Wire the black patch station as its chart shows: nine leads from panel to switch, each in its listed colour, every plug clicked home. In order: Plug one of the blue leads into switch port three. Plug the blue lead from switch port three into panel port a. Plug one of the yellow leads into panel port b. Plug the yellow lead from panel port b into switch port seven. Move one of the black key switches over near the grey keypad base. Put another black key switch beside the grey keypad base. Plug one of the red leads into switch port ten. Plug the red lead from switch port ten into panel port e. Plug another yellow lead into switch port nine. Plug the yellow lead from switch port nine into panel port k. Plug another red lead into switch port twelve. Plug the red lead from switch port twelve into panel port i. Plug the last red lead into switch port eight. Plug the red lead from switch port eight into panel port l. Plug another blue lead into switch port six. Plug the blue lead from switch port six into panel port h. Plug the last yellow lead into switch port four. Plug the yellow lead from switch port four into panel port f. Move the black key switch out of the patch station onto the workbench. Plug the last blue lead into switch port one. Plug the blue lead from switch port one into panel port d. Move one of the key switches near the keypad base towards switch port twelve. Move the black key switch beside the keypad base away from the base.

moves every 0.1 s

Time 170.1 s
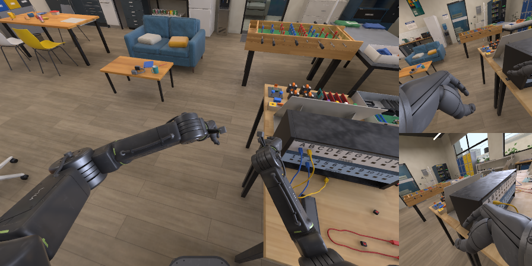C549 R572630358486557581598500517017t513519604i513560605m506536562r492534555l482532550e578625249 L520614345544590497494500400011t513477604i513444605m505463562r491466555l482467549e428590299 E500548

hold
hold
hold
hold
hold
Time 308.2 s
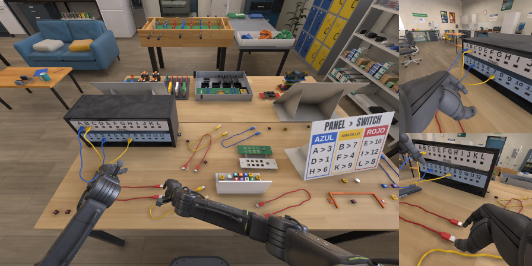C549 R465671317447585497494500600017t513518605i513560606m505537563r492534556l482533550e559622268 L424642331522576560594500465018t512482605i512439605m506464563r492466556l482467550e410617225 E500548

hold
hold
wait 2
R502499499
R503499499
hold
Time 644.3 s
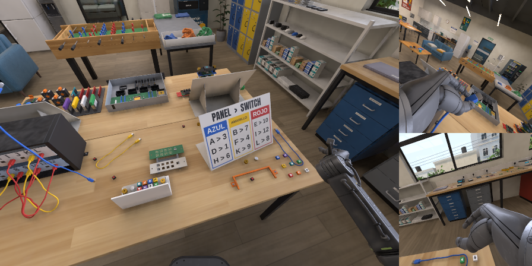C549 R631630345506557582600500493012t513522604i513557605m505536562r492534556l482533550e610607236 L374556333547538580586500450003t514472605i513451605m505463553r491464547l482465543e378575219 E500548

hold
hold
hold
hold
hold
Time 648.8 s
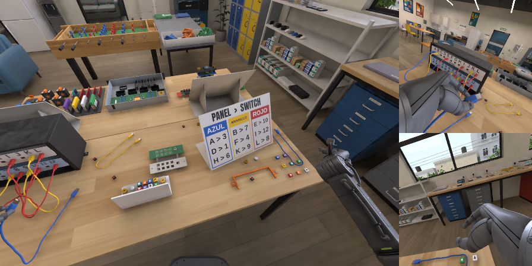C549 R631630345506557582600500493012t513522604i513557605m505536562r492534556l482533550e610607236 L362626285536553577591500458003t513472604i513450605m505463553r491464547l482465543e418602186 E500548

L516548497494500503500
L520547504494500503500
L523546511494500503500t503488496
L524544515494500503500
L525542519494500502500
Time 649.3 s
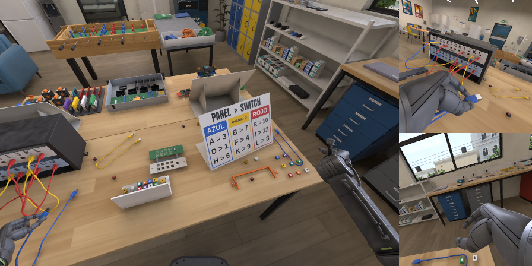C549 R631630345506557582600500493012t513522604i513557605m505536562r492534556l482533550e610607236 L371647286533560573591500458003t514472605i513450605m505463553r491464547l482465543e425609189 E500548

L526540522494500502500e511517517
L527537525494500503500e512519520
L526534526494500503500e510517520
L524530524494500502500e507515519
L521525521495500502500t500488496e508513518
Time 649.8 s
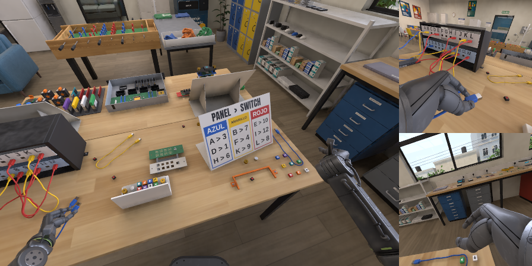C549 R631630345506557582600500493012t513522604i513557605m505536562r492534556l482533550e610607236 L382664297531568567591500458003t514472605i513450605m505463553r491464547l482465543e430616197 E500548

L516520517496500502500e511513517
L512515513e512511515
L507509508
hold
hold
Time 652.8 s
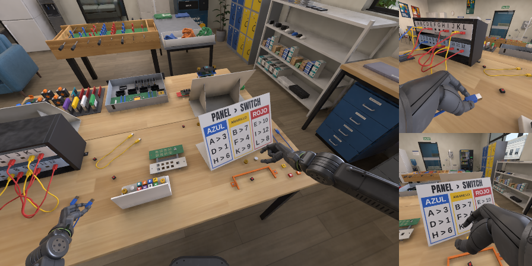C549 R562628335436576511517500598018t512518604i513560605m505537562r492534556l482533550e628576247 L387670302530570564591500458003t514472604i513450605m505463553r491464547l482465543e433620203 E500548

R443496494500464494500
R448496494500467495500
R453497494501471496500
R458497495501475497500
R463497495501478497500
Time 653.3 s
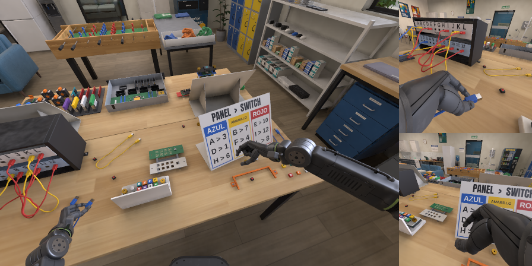C549 R540627332443581483471500596018t512518604i513560605m505537562r492534556l482533550e621583261 L387670302530570564591500458003t514472604i513450605m505463553r491464547l482465543e433620203 E500548

R475498496501485498500
hold
hold
L500499499
hold
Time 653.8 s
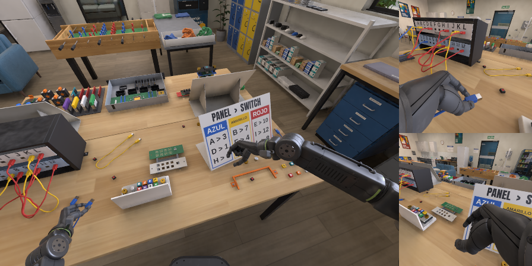C549 R534627331448582476458500591018t512518604i513560605m505537562r492534556l482533550e618586266 L387670302530570564591500458003t514472604i513450605m505463553r491464547l482465543e433620203 E500548

hold
L502500500 B500501501
L505500501500501500500 B501503503
L508500502t500488496 B501505505
L511500504500502500500 B501506507
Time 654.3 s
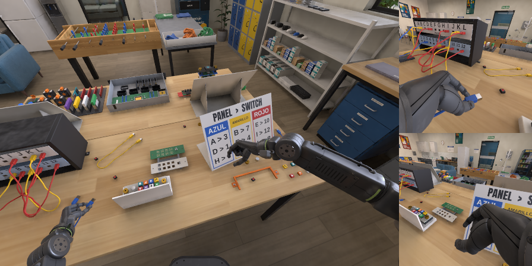C549 R534627331447582476459500591018t512518604i513560605m505537562r492534556l482533550e617586266 L388670303530571564590500457003t513472604i513450605m505463553r491464547l482465543e434621203 E500548

L515500506500502500500 B502508509
L519500506500503500500 B503510511
L522500508500503500500 B503512512
L524500509500504500500 B502513513
L527500509500504500500 B503514514
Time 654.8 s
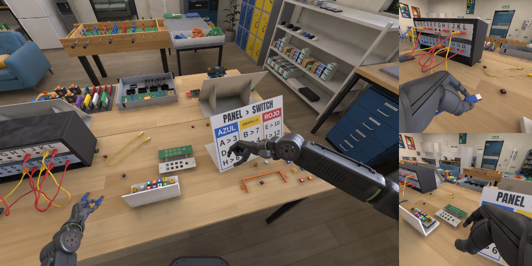C549 R534627331447582476459500591018t512518604i513560605m505537562r492534556l482533550e618586265 L397670306532571563589500454003t513471604i513450605m505463553r491464547l482465543e439622204 E500548

L529500508500504499500 B503514516
L531499509500504499500 B503515517
L532499509500504500500 B503516517
L532499509500505500500 B504516516
L531500508500505500500 B503516516
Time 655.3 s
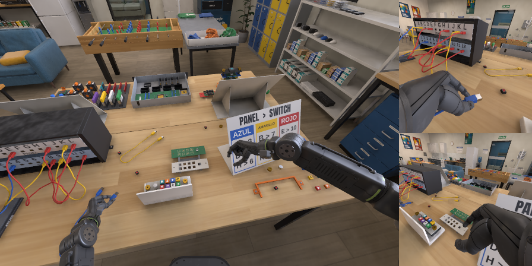C549 R534627331447582476459500591018t512518604i513560605m505537562r492534556l482533550e618586266 L411670310536571560586500448003t513471604i513450605m505463553r491464547l482465543e447624206 E500548

L531500508500505500500 B503515516
L530499506501504500500 B503514516
L530499506501504499500 B503514515
L528499505 B503513514
L525500505500503500500 B503512512
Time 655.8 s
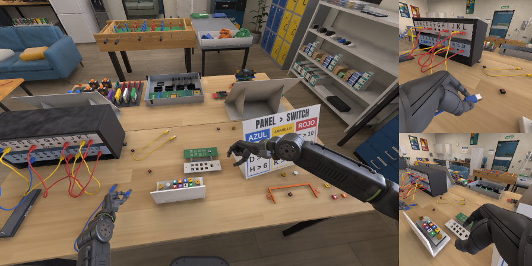C549 R534627331447582476459500591018t512518604i513560605m505537562r492534556l482533550e618586266 L424670314540570558582500443003t513471604i513450605m505463553r491464547l482465543e454624207 E500548

L521500504500503500500 B502510511
L518499503500503500500 B502508509
L515499501 B502506507
L512499500500502500500 B501505505
L507500500 B500503504
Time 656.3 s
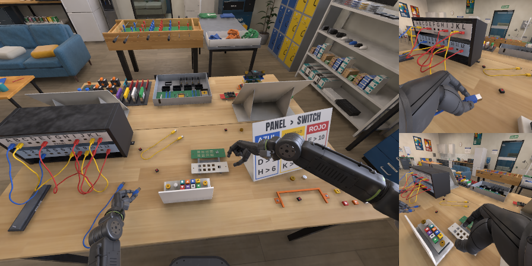C549 R534627331447582476459500591018t512518604i513560605m505537562r492534556l482533550e618586265 L432670315542571557580500440003t513471604i513450605m505463553r491464547l482465543e459624208 E500548

L503500500
hold
hold
L500499499
hold
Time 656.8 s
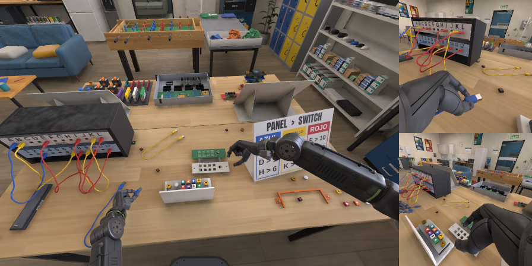C549 R534627331447582476459500591018t512518604i513560605m505537562r492534556l482533550e618586266 L433670315543571556580500440003t513471604i513450605m505463553r491464547l482465543e459624208 E500548

hold
hold
Le489500496
Le472499491
Le458497489
Le452495490
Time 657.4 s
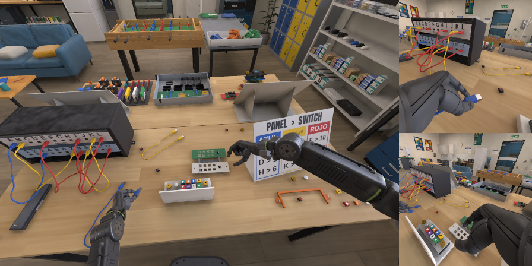C549 R534627331447582476459500591018t512518604i513560605m505537562r492534556l482533550e618586266 L433670315542571556580500440003t513471604i513450605m505463553r491464547l482465543e451623205 E500548

Lt502488496e452493493
Le452492496
Le452491500
Le451489503
Le450487507
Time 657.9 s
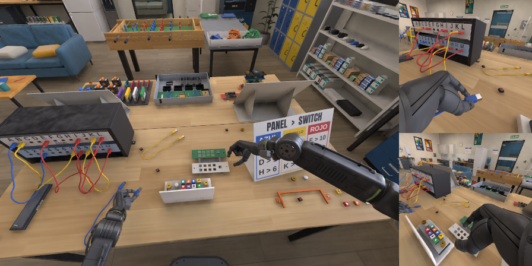C549 R534627331447582476459500591018t512518604i513560605m505537562r492534556l482533550e618586266 L433670315542571556580500440003t513472604i513450605m505463553r491464547l482465543e431620204 E500548

Le449485511
Le447483516
Le456484517
hold
hold
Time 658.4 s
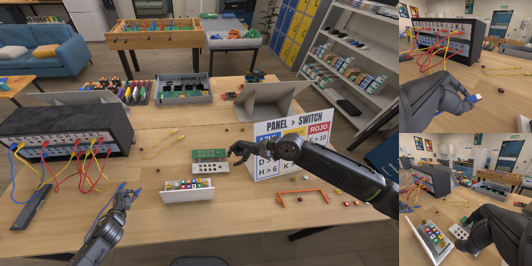C549 R534627331447582476459500591018t512518604i513560605m505537562r492534556l482533550e618586265 L433670315542571557580500440003t513472604i513450605m505463553r491464547l482465543e412614209 E500548

hold
hold
hold
L501500499
L503500500 B500502502
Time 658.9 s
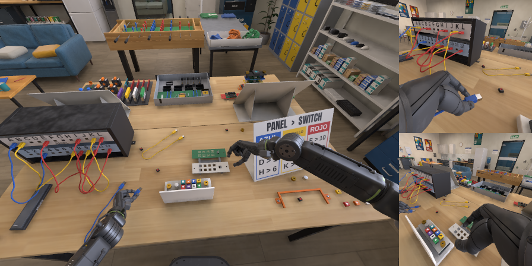C549 R534627331447582476459500591018t512518604i513560605m505537562r492534556l482533550e618586266 L433670315543571557580500440003t513472604i513450605m505463553r491464547l482465543e411614209 E500548

L506500500500501500500 B501503504
L507500501 B501504505
L510500501500502500500 B501505506
L513499501 B501507507
L516499501500502500500e503504504 B502508508
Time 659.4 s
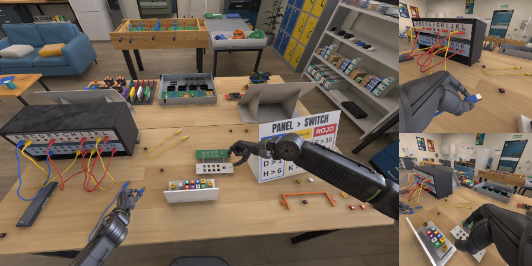C549 R534627331447582476459500591018t512518604i513560605m505537562r492534556l482533550e618586265 L438670316544571556579500438003t513472604i513450605m505463553r491464547l482465543e413615210 E500548

L517500502500502500500e503504505 B502509509
L519500502500503500500 B502510511
L522500502500503500500 B503511512
L524499502500503499500 B503512513
L526499502500503499500 B503512513
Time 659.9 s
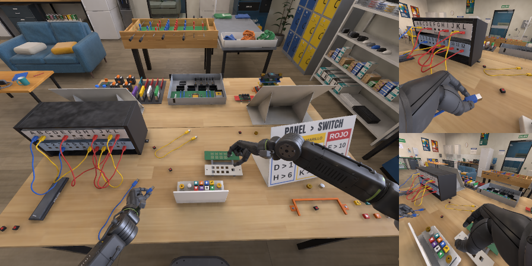C549 R534627331447582476459500591018t512518604i513560605m505537562r492534556l482533550e619586265 L447670317546571554576500435003t513472604i513450605m505463553r491464547l482465543e416617212 E500548

L527499502500504500500 B503513514
L529499501500504500500 B503514515
L530500502500504500500e512508508 B503515516
L531500502500504499500e512508508 B503515517
L533500501500505500500e513508508 B503516517
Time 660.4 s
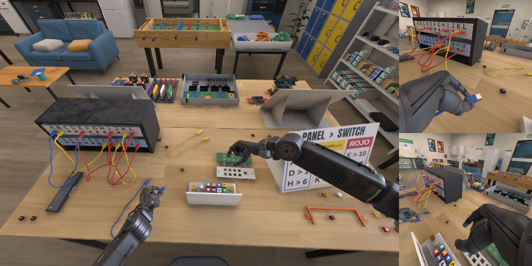C549 R534627331447582476459500591018t512518604i513560605m505537562r492534556l482533550e619586265 L461670318549571551572500431003t513472604i513450605m505463553r491464547l482465543e422621215 E500548

L534499501500505500500e515508507 B503516517
L534499500500505500500e517508507 B503516518
L535499499500504500500e517507506 B504517518
L535499499501504500500e517507507 B504517518
L535500499500505499500e518507507 B504517518
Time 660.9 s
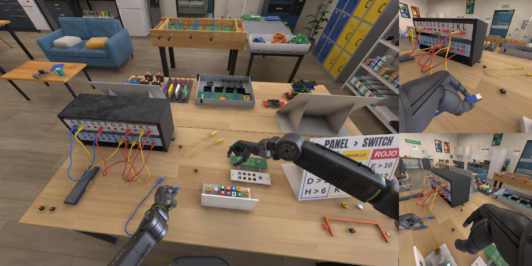C549 R534627331447582476459500591018t512518604i513560605m505537562r492534556l482533550e619586264 L476670318552571548567500426003t513472604i513450605m505463553r491464547l482465543e430624218 E500548

L535500499500505499500e518506506 B503517518
L535499498500505500500e519506506 B503516518
L534499497500504500500e518505506 B503516518
L533499496500504500500 B503516517
L533499497500504500500 B503516516
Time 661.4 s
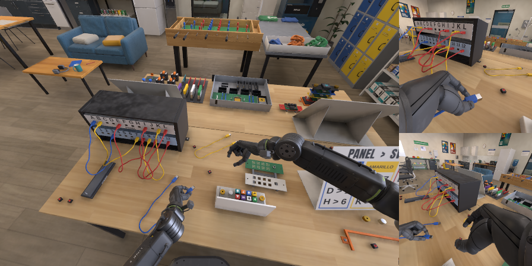C549 R534627331447582476459500591018t512518604i513560605m505537562r492534556l482533550e619586265 L492670318555571544562500422003t513472604i513450605m505463553r491464547l482465543e438627220 E500548

L531499496500505500500 B504515516
L530500496500504499500 B504514516
L529500496500504499500 B503513515
L527499496500504500500e514502505 B502513514
L525499495500504500500e512502505 B502512513
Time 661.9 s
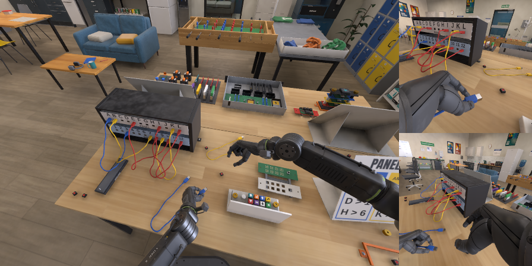C549 R534627331447582476459500591018t512518604i513560605m505537562r492534556l482533550e618586265 L505670316558571540557500418003t513472604i513450605m505463553r491464547l482465543e446628221 E500548

L523498495e512502505 B502511512
L521499496500503500500 B502510511
L520500496 B502510510
L517500496500502500500 B502508509
L514500496500502500500 B502507508
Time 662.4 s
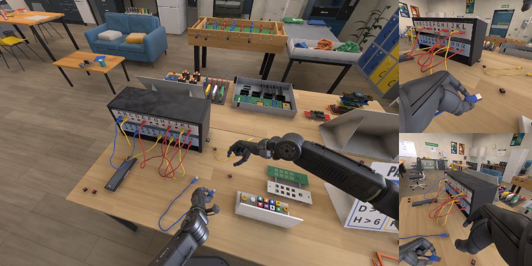C549 R534627331447582476459500591018t512518604i513560605m505537562r492534556l482533550e618586265 L514670315559571538554500416003t513472604i513450605m505463553r491464547l482465543e451629223 E500548

L512499496 B502506506
L510499497500502500500 B501505505
L507499498 B501503504
L504499498
L502499498 B500501501
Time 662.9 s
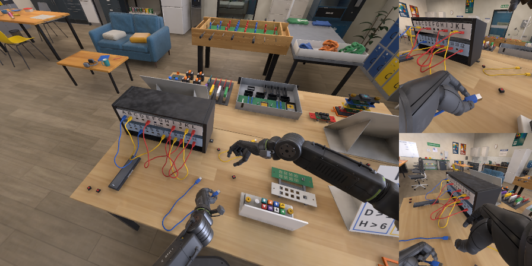C549 R534627331447582476459500591018t512518604i513560605m505537562r492534556l482533550e618586265 L518670314560571537553500415003t513472604i513450605m505463553r491464547l482465543e453629223 E500548

L501500499
hold
hold
hold
hold
R494509502500499500500
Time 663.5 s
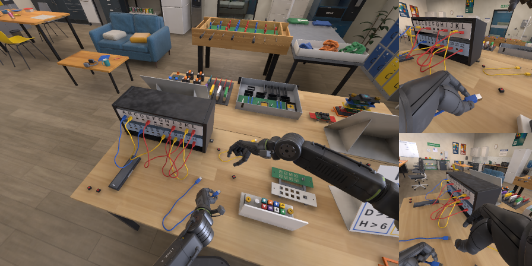C549 R534627331447582476459500591018t512518604i513560605m505537562r492534556l482533550e618586265 L518670314560571537553500415003t513472604i513450605m505463553r491464547l482465543e453629223 E500548

R488520504500498499500
R481533508500497499500
R477542511501496498500
R473551513501495498500
R470556514502494498500
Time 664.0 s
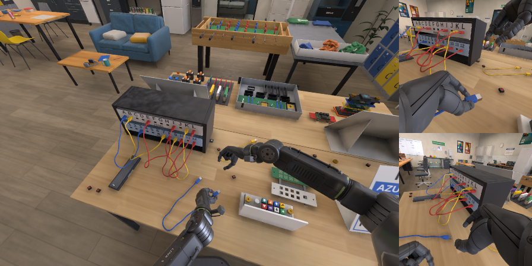C549 R525644335450582473453500588018t512518604i513560605m505537562r492534556l482533550e609595271 L518670314560571537553500415003t513472604i513450605m505463553r491464547l482465543e453629223 E500548

R469557514502494498500
R470555514502495497500
R474548512502496497500
R478542510501496498500
R482534508501497498500
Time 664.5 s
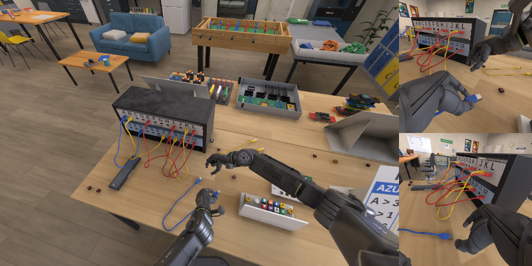C549 R514666341454584470446500584018t512518604i513560605m505537562r492534556l482533550e591606278 L518670314560571537553500415003t513472604i513450605m505463553r491464547l482465543e453629223 E500548

R485527507501497499500
R490517504
hold
hold
hold
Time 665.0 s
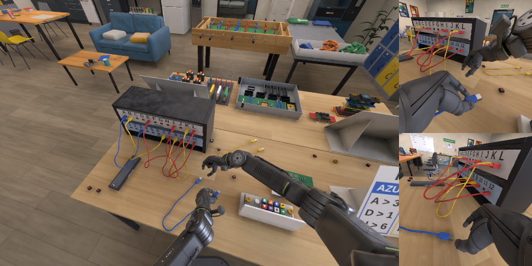C549 R511672343456585470444500583018t512518604i513560605m505537562r492534556l482533550e583609280 L518670314560571537553500415003t513472604i513450605m505463553r491464547l482465543e453629223 E500548

hold
R492505495500498500500
R484512490500495500500
R479519486500493500500
R479521486501492499500
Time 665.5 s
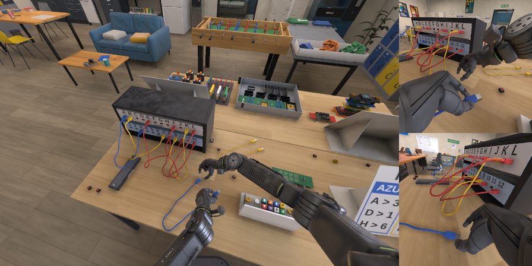C549 R506677340457585468440500580018t512518604i513560605m505537562r492534556l482533550e579611280 L518670314560571537553500415003t513472604i513450605m505463553r491464547l482465543e453629223 E500548

R484520489
R490517493
R496511497500499500500
hold
hold
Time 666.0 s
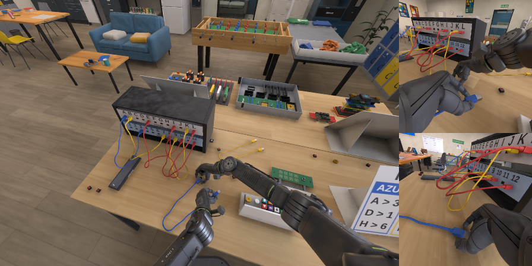C549 R503683338459585466437500577018t512518604i513560605m505537562r492534556l482533550e572613280 L518670314560571537553500415003t513472604i513450605m505463553r491464547l482465543e453629223 E500548

Rt500502500i500498500
Rt500504500i500496500
Ri500496500
Rt500504500i500496500
Ri500495500
Rt500503500
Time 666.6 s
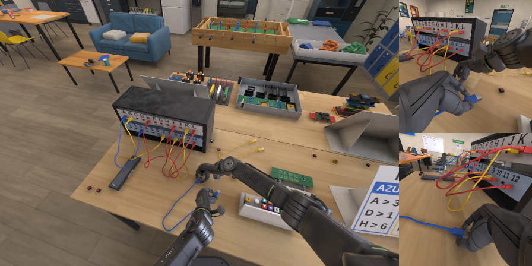C549 R503683338459585466437500577010t513523604i513555605m505537562r492534556l482533550e572613280 L518670314560571537553500415003t513472604i513450605m505463553r491464547l482465543e453629223 E500548

Rt500503500i500495500
Rt500503500i500495500
Rt500503500i500495500
Rt500503500
Rt500503499i501495498r500500499
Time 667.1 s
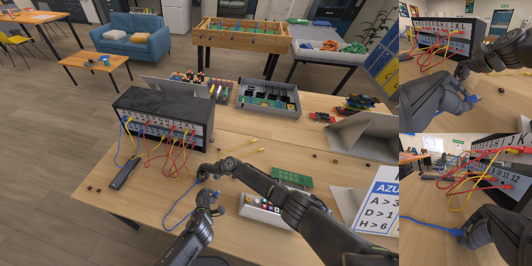C549 R503683338459585466437500577005t513526604i513550606m505537562r492534556l482533550e572613280 L518670314560571537553500415003t513472604i513450605m505463553r491464547l482465543e453629223 E500548

Rt501509497i502490496m500500498r500500498l500500498
Rt502515495i503485494m500500497r500500497l501500498
Rt501516494
Ri502485494m500500497r500500498l501500498
Rt502515495r500500498
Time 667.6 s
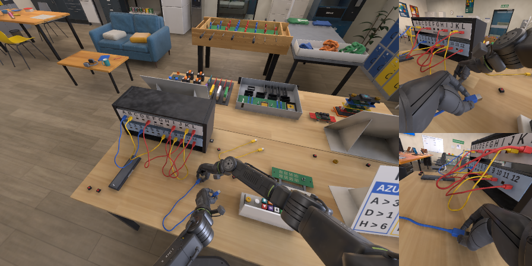C549 R503683338459585466437500577003t512527604i514548605m505537559r492534553l483533547e572613280 L518670314560571537553500415003t513472604i513450605m505463553r491464547l482465543e453629223 E500548

Rm500500497r500500498l500500498
Rr500500498l500500498
hold
Rm500500498r500500498l500500498
hold
Rm500500498r500500498l500501498
hold
Rm500501498r499501499
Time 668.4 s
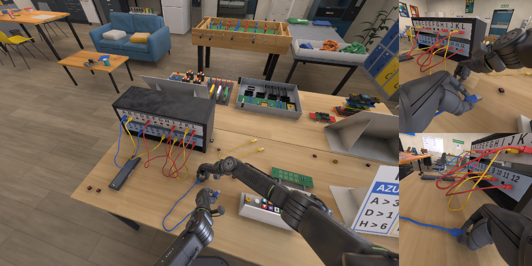C549 R503683338459585466437500577003t513527604i513548605m505538554r492534548l482534543e572613280 L518670314560571537553500415003t513472604i513450605m505463553r491464547l482465543e453629223 E500548

hold
R499499499
hold
Rr500501499l500501500
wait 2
R501495500 L498488499501500499500e492501503
R502491501 L496477499502500498500e484501506
R504487502 L493469499502500497500e480501505
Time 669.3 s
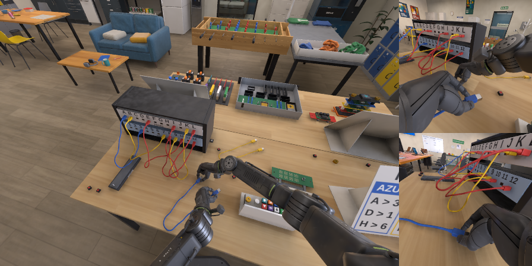C549 R503681338459585466437500577004t513527604i513548605m505538553r491535547l482535543e573613280 L518665314561570538553500415003t513472604i513450605m505463553r491464547l482465543e451629224 E500548

R506484503500501500500 L490469499502500496500
R510481504500502500500e517491503 L488469499502500496500
R512478505500504500500e521490503 L486470500503500496500
R514476505500505500500 L483471501503500497500e487498495
R514476503500506500500 L481472502503500496500e486498495
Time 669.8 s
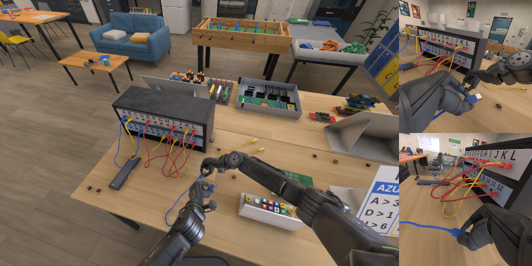C549 R508672341458585468440500580004t513527604i513548605m505538553r491535547l482535543e581609281 L512652314565565540553500415003t513472604i513450605m505463553r491464547l482465543e444628223 E500548

R513475501500506500500 L475471504502499496500
R511475498500506500500 L468471507503498496500
R509475495500506501500 L460471510503496496500
R508475493500506501500 L455472513503495496500
R507475491500507500500 L451475515502493497500e469493505
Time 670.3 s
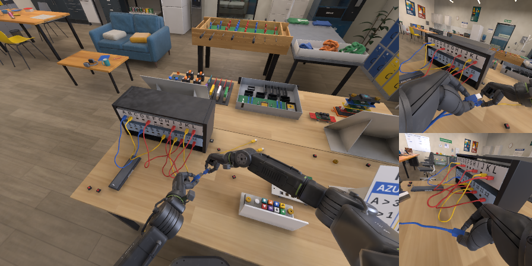C549 R513661340455585473448500586004t513527604i513548605m505538553r491535547l482535543e592605278 L496639319566559545557500418003t513472604i513450605m505463553r491464547l482465543e434627222 E500548

R507475489500507500500 L450479516502493498500e469492506
R506475488500508500500 L450484516502492499500e471492505
R504475487500508501500 L451489515501492499500
R501475487500508501500 L452492515501491499500
R498475486500508500500 L452494515500490500500
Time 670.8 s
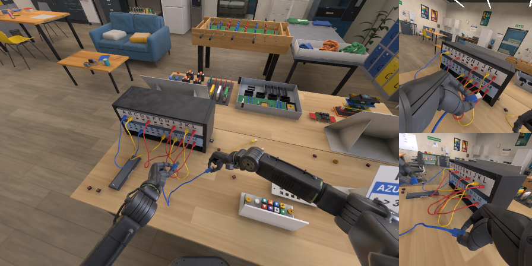C549 R515651335452585479459499591004t513527604i513548605m505538553r491535547l482535543e600602273 L474634327562557554566500425003t513472604i513450605m505463553r491464547l482465543e421623224 E500548

R492476486499508500500 L451495515500488500500e485493501
R487476485499509500500 L450496515500487501500e487494502
R481476484500509500500 L449496515501486500500e490496502
R476476483500509500500 L449497516501485500500e493498503
R471476482500510500500 L448497516500484500500
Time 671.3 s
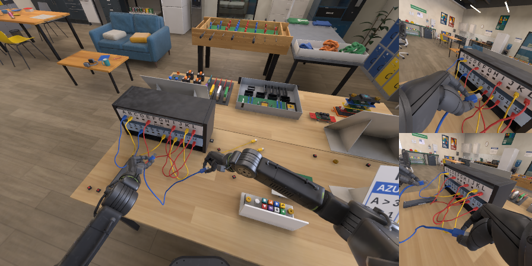C549 R508640329450585485472500596004t513527604i513548605m505538553r491535547l482535543e600605270 L452632334550557565580500439003t514472604i513450605m505463553r491464547l482465543e415620225 E500548

R470477482500510501500 L451498516500484501500
R478484487 L465499510500489501500
hold
R498498497500501500500 L496500500500498500500
hold
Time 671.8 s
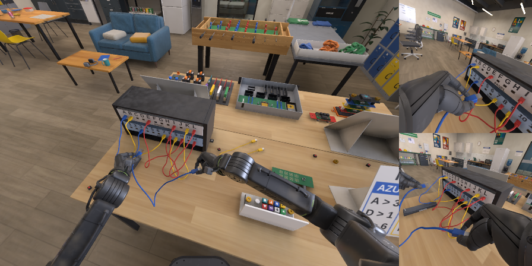C549 R501635325448585489480500598004t513527604i513548605m505538553r491535547l482535543e594610269 L441632338542557571586500449003t514472604i513450605m505463553r491464547l482465543e415620226 E500548

L501499499
R500499499
L500499499
hold
hold
hold
